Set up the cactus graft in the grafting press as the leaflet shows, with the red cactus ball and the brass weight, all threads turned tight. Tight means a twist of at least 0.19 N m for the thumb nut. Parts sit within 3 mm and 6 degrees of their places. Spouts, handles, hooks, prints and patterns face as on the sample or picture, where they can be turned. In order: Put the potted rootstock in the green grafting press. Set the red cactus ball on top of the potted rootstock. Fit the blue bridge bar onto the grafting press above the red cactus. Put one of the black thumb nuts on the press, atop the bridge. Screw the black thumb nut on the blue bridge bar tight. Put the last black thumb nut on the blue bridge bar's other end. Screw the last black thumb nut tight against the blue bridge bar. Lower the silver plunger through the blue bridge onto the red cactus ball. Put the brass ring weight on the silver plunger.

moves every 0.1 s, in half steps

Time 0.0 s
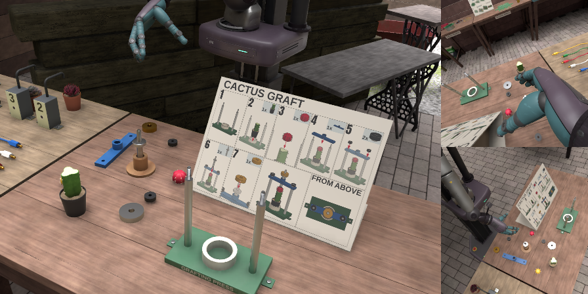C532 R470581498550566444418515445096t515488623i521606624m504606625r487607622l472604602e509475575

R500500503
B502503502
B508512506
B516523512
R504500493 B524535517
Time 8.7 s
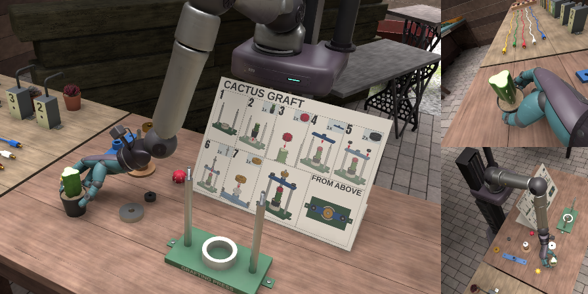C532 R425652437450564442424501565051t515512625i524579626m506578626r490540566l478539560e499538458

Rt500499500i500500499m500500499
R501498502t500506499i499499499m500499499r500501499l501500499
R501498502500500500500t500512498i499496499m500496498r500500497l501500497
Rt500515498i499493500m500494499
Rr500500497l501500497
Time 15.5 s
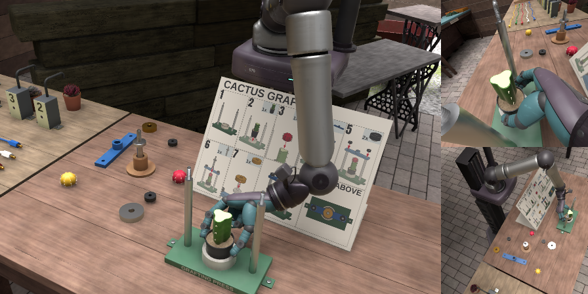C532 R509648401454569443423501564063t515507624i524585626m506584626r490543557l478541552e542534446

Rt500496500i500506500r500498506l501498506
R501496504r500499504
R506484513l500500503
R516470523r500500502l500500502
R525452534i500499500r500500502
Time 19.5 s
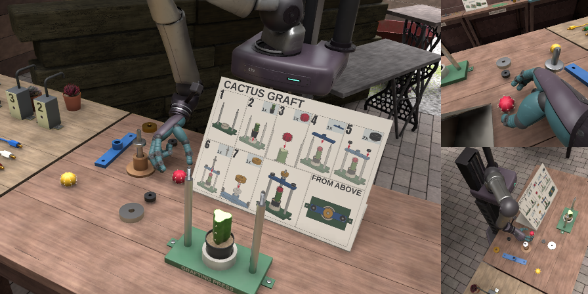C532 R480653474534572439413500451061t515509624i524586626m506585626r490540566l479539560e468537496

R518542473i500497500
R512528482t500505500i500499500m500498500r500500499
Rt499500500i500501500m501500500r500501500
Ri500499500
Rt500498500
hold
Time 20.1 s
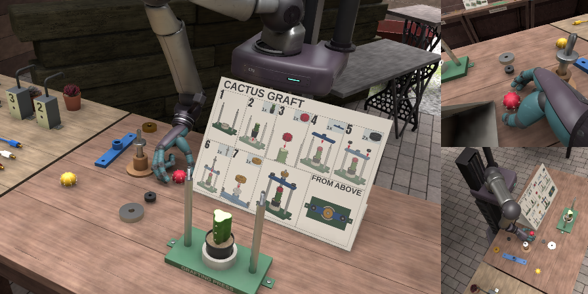C532 R482658471534572439413500451058t515510624i524583626m507584626r490541566l479539560e467543494

hold
R503498501502502499500t500512500i500489500m500488500
R504498502503504498500
R504498502502502499500t500511500i500488500m500487500
R501498502500500500500t500510500i500488500m500488500
R501498502498498501500t500510500i500493500m500497500
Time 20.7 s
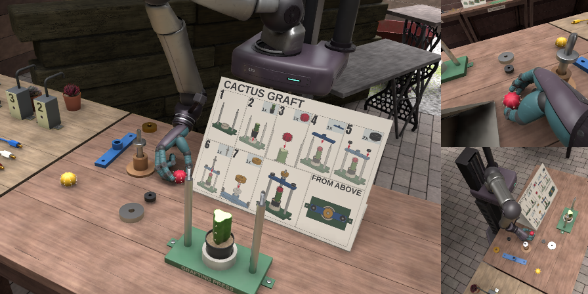C532 R482658471534572439412501452033t515522625i524569626m507570626r490541566l479539560e467542493

Rt500500499i500498500m499497499
Rt500505499i499498499m499496498r500500499l500500499
Rt500506498i499496499m499494498r500500497l500500497
Rt500508498i500497499m500495498
Rt500510498i500496499m500494498r500500497l501500497
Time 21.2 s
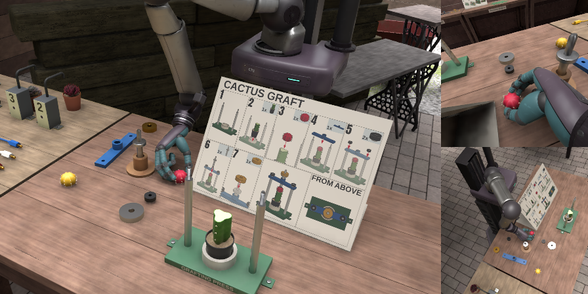C532 R482658471534572439413500451031t515522624i523566626m506569626r490541564l479539557e467542493

Rr500500497l501501498
Rt500509499l501501498
R501496502r500500497l500500498
R501482502
R503464501r500501497l500501498
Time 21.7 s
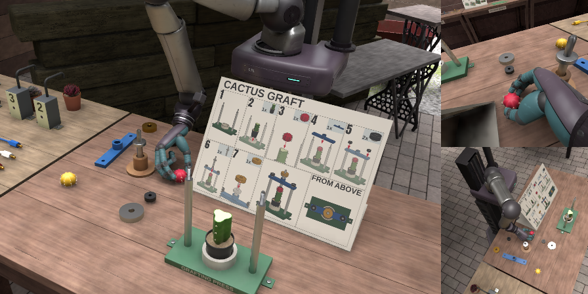C532 R482657471534572439413500451031t515522625i524566626m506568626r490540559l479540554e467542493

R503446501
R505432497
R506416484500502500500
R507400468500506500500e560386488
R511386452500510500500
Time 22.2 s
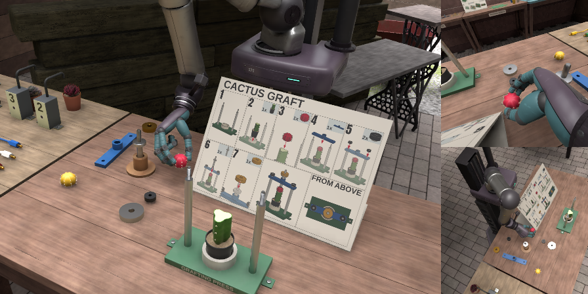C532 R482642468533572439412500453031t515522625i524566626m506568626r490541558l479541552e473526493

R515376441500512500500
R518372434500512500500
R517370433500512500500
R517368430500512500500
R516368431498512501500
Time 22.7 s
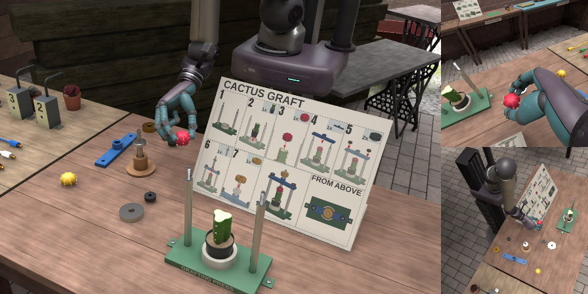C532 R485617455527572437408500461031t515522625i524566626m506568626r490541558l479541552e497497494

R517368430497514499500
R516368431497514499500
R516368431500514500500
R516368431500512500500
R517368430500512500500
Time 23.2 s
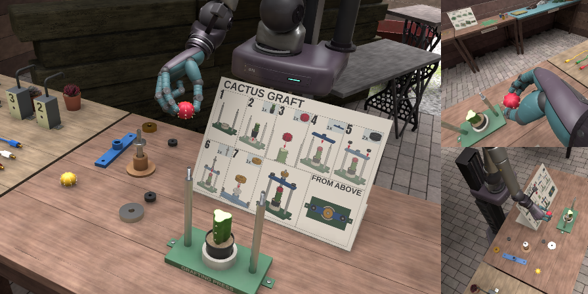C532 R487594442522572434405500468031t515522625i524566626m506568626r490541558l479541552e527478510

R517374430500514500500
R519398432500514500500
R520424438500512500500
R521446442500512500500
R524462440499512498500e529500490
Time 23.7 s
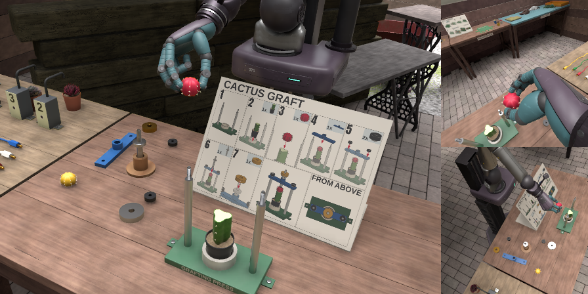C532 R490574429515572433403499477031t515522625i524566626m506568626r490541558l479541552e541474521

R535496430499516498500
R547534420499518498500
R551576419500520500500
R550608432500520500500
R545626445500518500500
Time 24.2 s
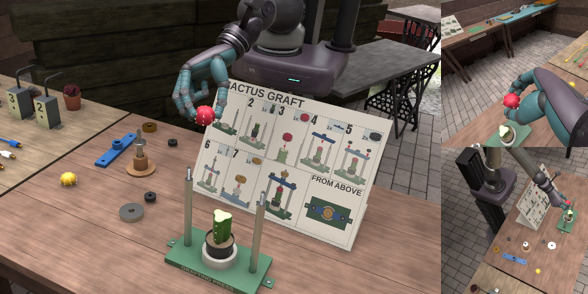C532 R499584413507572431401500490031t515522625i524566626m506568626r490541558l479541552e545478504

R543632453498514501500t500509498m500495499r499501499
R542634459498514501500
R541634460500512500500
R537628465500512500500
R531614471500510500500
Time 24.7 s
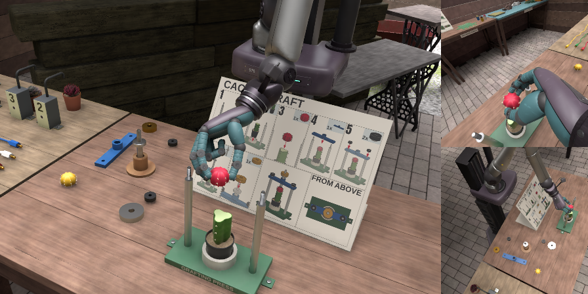C532 R507610403501572431400500499030t515522624i524566626m506569626r490542557l479541552e548493475

R521592481
R512568489
R505540497
hold
hold
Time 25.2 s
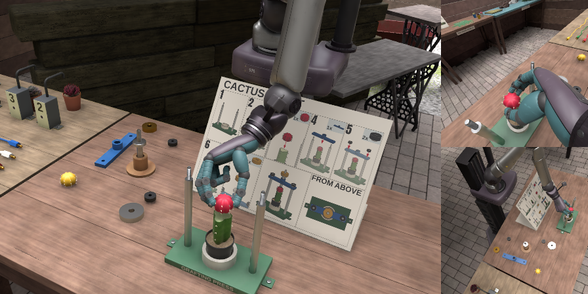C532 R509622401499572431400500501030t515522624i524566626m506569626r490542557l479541552e550503464

hold
hold
R499506503
R499514503
R499520503
R499520503
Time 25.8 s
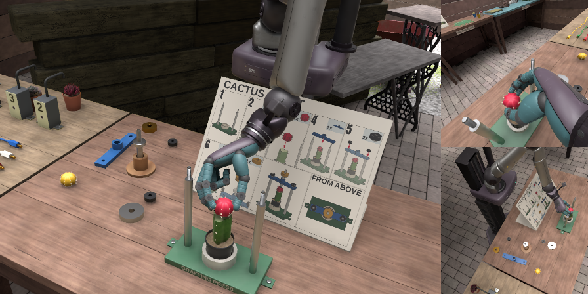C532 R509623401499572431400500501030t515522624i524566626m506569626r490542557l479541552e549505462

R498514504
hold
hold
hold
R499500503
Rt501507499i499497499m500496499
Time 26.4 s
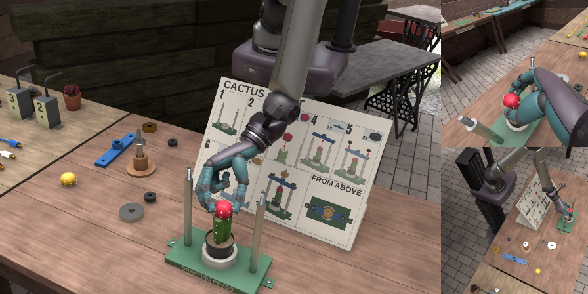C532 R509625401499572431400500501030t515522624i524566626m506569626r490542557l479541552e549506461

R499500503499502498500t500502500i500499500m500499500
R499500503501502497500t500499500i500501500m500501500
Rt499497500i500503500m500503500
R499500503501500502500t499495500i500505500m500505500
Rt500488499i500515499m500514499r500499504l500498502
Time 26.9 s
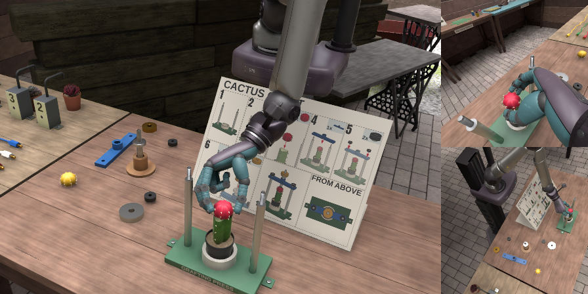C532 R509626401499572431400500501040t515518625i524571626m506573626r490542557l479541552e549506461

Rt500493500i500512500m500510499l501498503
Rl500499505
Rm500505500r500500502
Rt500501500m500505500r500500502l500500503
Rm500506500r500500502
R493494507r500500502l501500502
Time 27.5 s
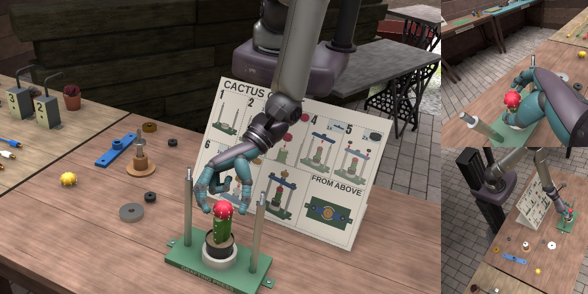C532 R510626401499572431400500501053t515512625i524581626m506579625r490541563l478539558e550507461

R493484515m500506500r500500502
R491468526m500506500e503474522
R492452537m500507500r500499501e503458537
R492440544m500507499r500499501e502448549
R496442544e499448552
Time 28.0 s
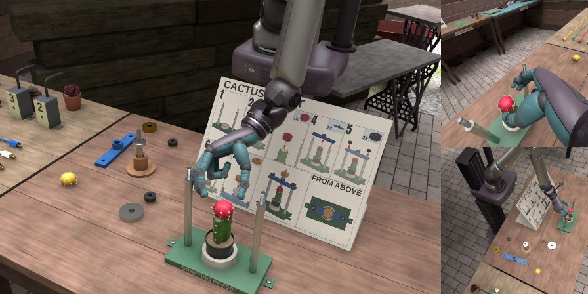C532 R509619407498572431400500502056t515512624i524581626m506584625r490540566l479539560e550501465

R495448539e499454549
R498464528m501500500
Rm500496501
Rm500495501
hold
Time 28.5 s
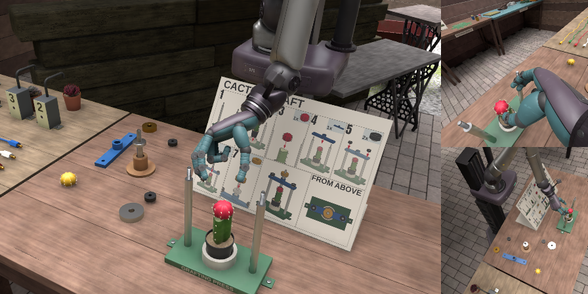C532 R508613410499572431400500501055t515512624i524581626m506582625r490540566l479539560e550495472

hold
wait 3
Rt500497500i499504500m500495498
Rt500490501i497512501m499482489
Rt500482500i494519500m499468471
Rt500480499i494519498m500469458
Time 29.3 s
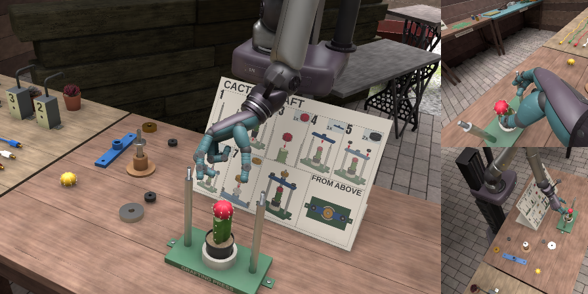C532 R508613411499572431400500501061t515502625i521594627m505561612r490540566l479539560e550495472

Rt500486498i494511497m501484465
Ri497505498m501495480
Rm500499492
Ri498505498m500499496
R496500505t500505501i498495500
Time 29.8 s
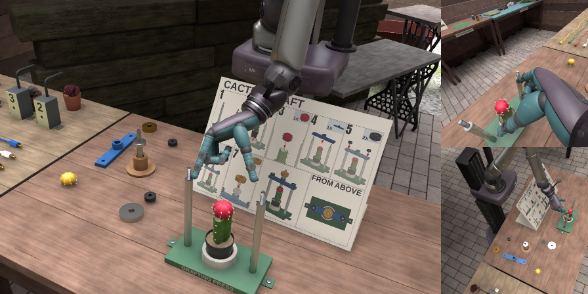C532 R509613410499572431400499501070t515488623i516602625m506544575r490540566l479539560e550495472

R487500516499504498500t500511501i499489500
R474502532499510498500t500515501i499486501
R456506557501518497500t500513500i499486500
R440506575500526500500t500511500i500488500
R425506592500530500500t500502500i500499500
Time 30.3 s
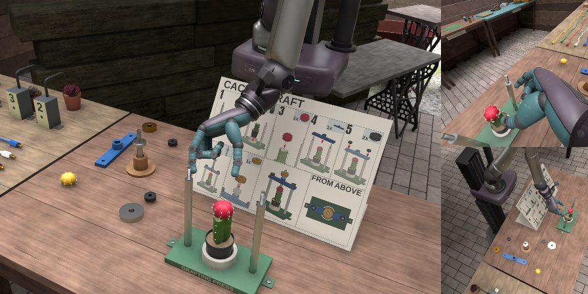C532 R503614417494572431400500509043t515506624i515585625m506543574r490540566l479539560e548495472

R415506602500534500500t500508500i500494500m500500499r500500499l500500499
R411508607500536500500t500504500i500497500m501500500r500500501l500499500
R409508608502538499500r500500501l500499500
R409508608502538499500i500498500m500500501r500500501l501500500
R408508609500538500500t500505500i500494500m500500499r500500498l500501499
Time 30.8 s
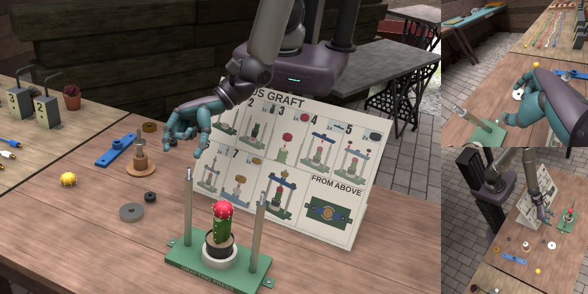C532 R485616437478573435405500533035t515512624i515580625m507543574r490540566l479538560e541495472

R408508609500538500500t500501500i500498500m499500500r500500499l500501500
R409510608500538500500t500501500i500502500r500500501e454512493
R409508608500538500500m500500501r500500501e452514494
R409508608500538500500
R410510610502538499500
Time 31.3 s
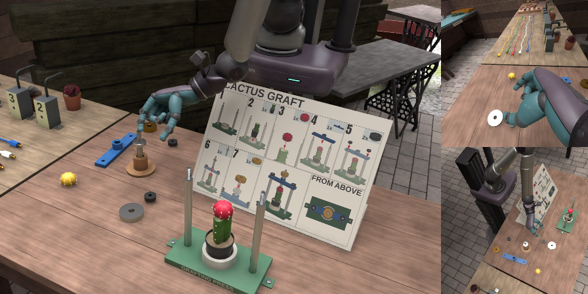C532 R466617458462573443417500555033t515514624i515580625m506543574r490540566l479539560e531497471

R410512610502538499500
R413516610502538499500
R418522610500540500500
R424534612500542500500
R434546613500542500500
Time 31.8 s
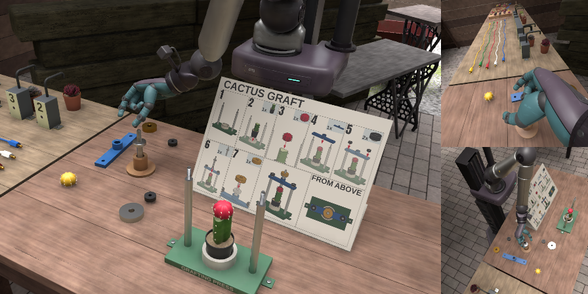C532 R449621480449573455434501575033t515514624i515580625m506543575r490540566l479539560e518502470

R452562610500542500500
R470578605502542499500
R491590593502540499500
R506594583502536499500e444602464
R512582567500530500500
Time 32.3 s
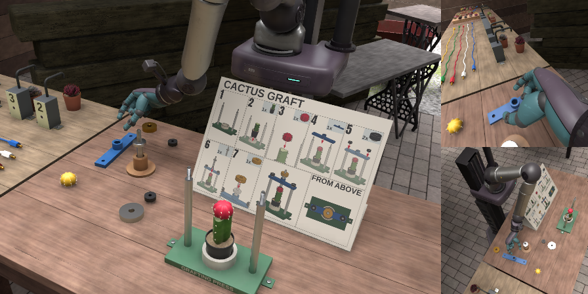C532 R442636501439574471458500591033t515514624i515580625m506543575r490540566l479539560e503518465

R512564550500522500500
R508538533500514500500
R504520517
hold
hold
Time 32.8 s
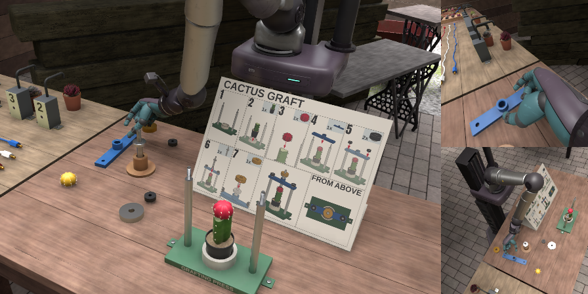C532 R443645507436573477467500594033t515514624i515580625m506543575r490540566l479539560e499528463

hold
hold
R491514497
R478532493
R469548490
R463554489
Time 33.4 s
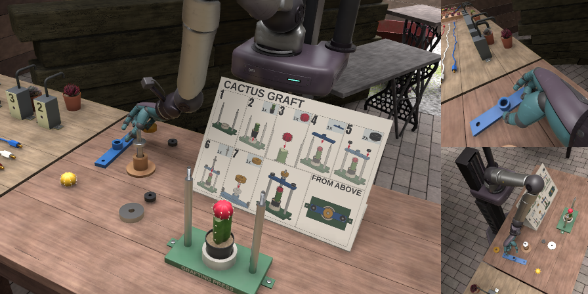C532 R441649506436574477467500594033t515514624i515580625m506543575r490540566l479539560e497532462

R466550489
R473542492
R482526495
hold
hold
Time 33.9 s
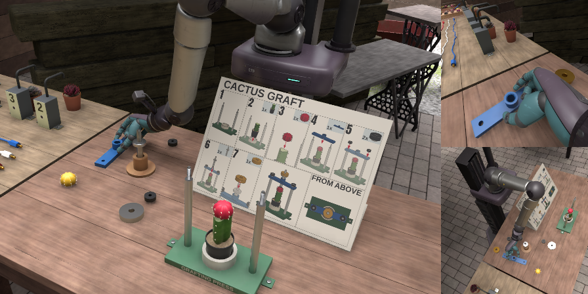C532 R436656504436574477467500594033t515514624i515580625m506543575r490540566l479539560e494539461

hold
R501500502
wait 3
R501498502499502498500t500512500i500488500
R501498502497502499500
Rt500512500i500488500
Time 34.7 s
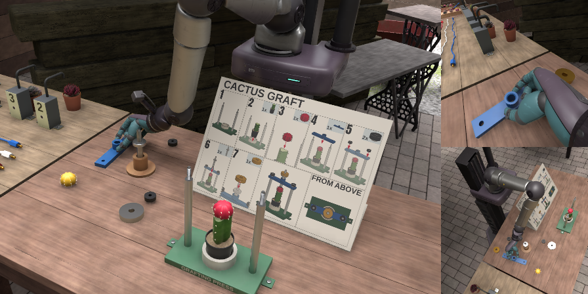C532 R436657504436574477468501595018t515524625i515570626m506543575r490540566l479539560e494539462

R501500502501500502500t500511500i500488500
Rt500501499i500497499
Rt501506497i502492497m500500498r500500498l500500498
Rt501513495i502486495m500500497r500500497
Rt501516496i502485496m500500497r500500497l501500497
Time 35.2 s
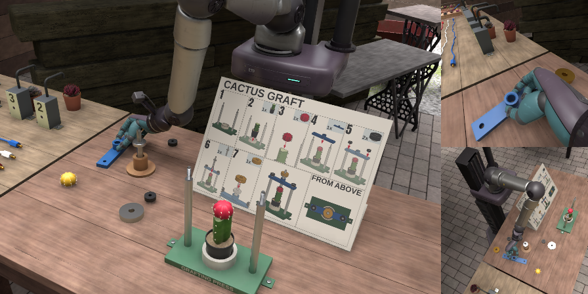C532 R436657504436573478467500595013t515527623i515566625m506543572r490540564l478539558e494540461

Rt501516496i502485496m500500497r500500497
Rm500500497r500500497l501501498
R501496502m500500497r500500497l501501498
R501482502t502515496i502484495m500500497r500500497l500500498
R501464502m500500497l500500498
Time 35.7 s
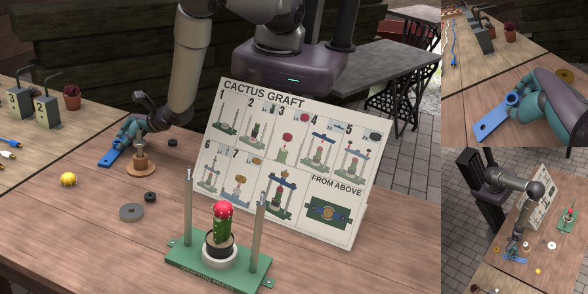C532 R436656504436573478467500595013t514527624i515566625m507544568r490540560l479540554e494539461

R500446500m500500497r500501497l500500498
R502436496500498500500
R508424480500490500500m500500497l500501498
R515414461500482500500
R520408438500472500500m500501498r500501499
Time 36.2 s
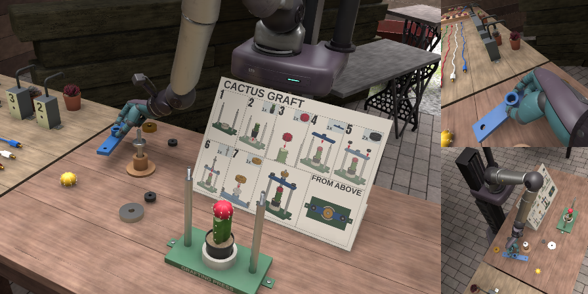C532 R437642500437574474462500593013t514527624i515566625m507544564r490541557l478541552e499526463

R528404420500466500500
R533404410500462500500
R537404405500458500500t503515496r499501499l500501499e584406527
R544408405498456501500
R551414405498456501500
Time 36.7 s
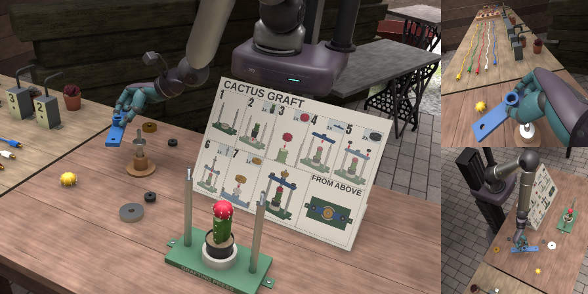C532 R443625483446574460441500581013t514527624i515566625m507545563r490542556l478542551e514507468

R564420405498456501500
R572426407500456500500
R584434411500456500500
R592440415500456500500
R599448418500456500500
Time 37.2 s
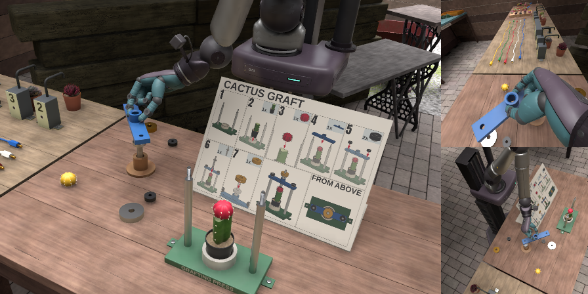C532 R458611464460574446420500560013t514527624i515566625m507545563r490542556l478542551e530492478

R602452418498456501500
R604458419498456501500
R603460417498458501500
R602464411499458498500
R597466407499458498500
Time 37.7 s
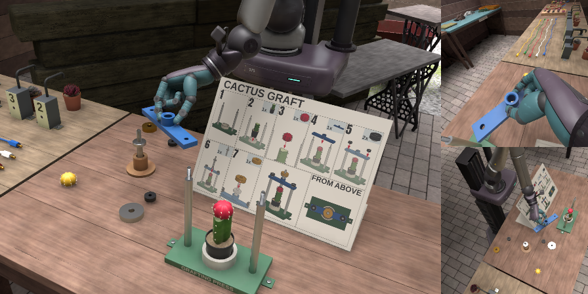C532 R481602445479574436405500532013t514527624i515566625m507545563r490542556l478542551e541484488

R592470401499456498500
R586474395500456500500
R579478388500456500500
R572482383500456500500
R566484377498458501500
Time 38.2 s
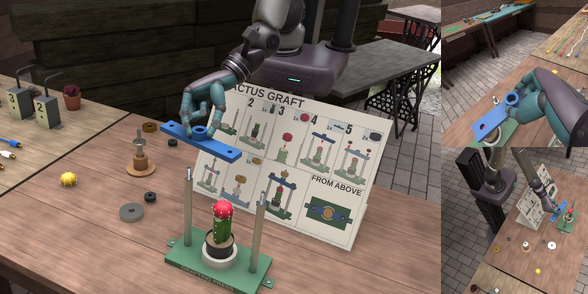C532 R498598423498574433400500502013t514527624i515566625m507545563r490542556l478542551e545482491

R562486378497458499500
R554490388499462498500
R545496403499468498500
R531508435500478500500
R518520463500486500500
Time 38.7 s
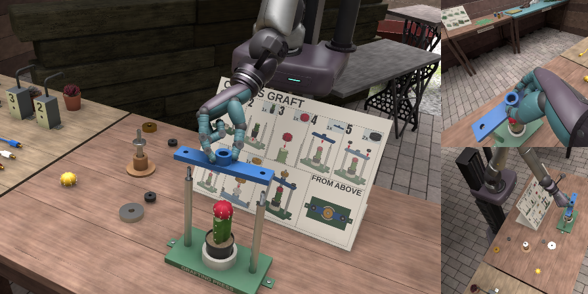C532 R508598403514574434402500480013t515527624i515566625m507545563r490542556l478542551e545485486

R507518485
R502512496
hold
hold
hold
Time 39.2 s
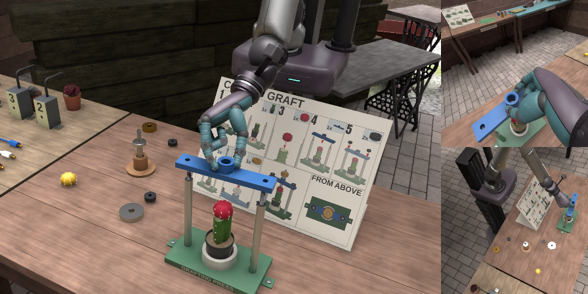C532 R509600401515574434402500478013t515527624i515566625m507545563r490542556l478542551e544487483

hold
hold
hold
R498498504
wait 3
Re509502499
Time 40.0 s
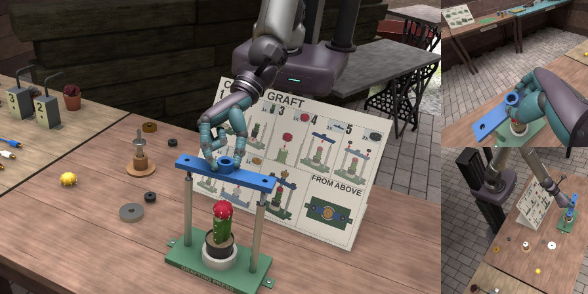C532 R509600401515574434402500478013t515527624i515566625m507545563r490542556l478542551e543487483

R501500504500508500500
R502504503500514500500
R504506502500514500500
R502510503500510500500
R499510503
